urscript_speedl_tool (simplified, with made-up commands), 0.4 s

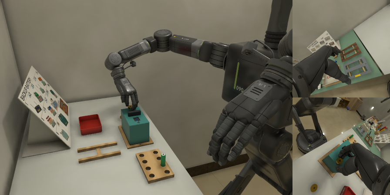R -79 505 996, 0 100 1, 62 0 -79, 31, tips 15 24 124, 24 70 125, 6 70 126, -10 41 59, -22 41 54. L 182 288 394, 0 100 0, 91 0 42, 96, tips 15 12 123, 21 -106 124, 4 -106 125, -13 -107 122, -28 -104 102. Base. Camera 627, 0 42 91, 100 0 0

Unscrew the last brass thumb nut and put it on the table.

right: speedl(in_tool([0.002, -0.001, -0.002, 0.00, 0.00, 1.89]), a=5)
right: rq_move(171)
right: set_thumb([0.000, 0.000, 0.000])
right: set_index([0.000, 0.000, 0.000])
right: set_middle([0.000, 0.000, 0.000])
right: set_ring([0.000, 0.000, 0.009])
right: set_little([-0.001, 0.000, 0.006])
left: speedl(in_tool([0.000, 0.002, -0.001, 0.00, 0.00, 0.00]), a=5)
left: rq_move(0)
left: set_thumb([0.000, 0.000, 0.000])
left: set_index([0.000, 0.000, 0.000])
left: set_middle([0.000, 0.000, 0.000])
left: set_ring([0.000, 0.000, 0.000])
left: set_little([0.000, 0.000, 0.000])
set_base([0.000, 0.000, 0.000])
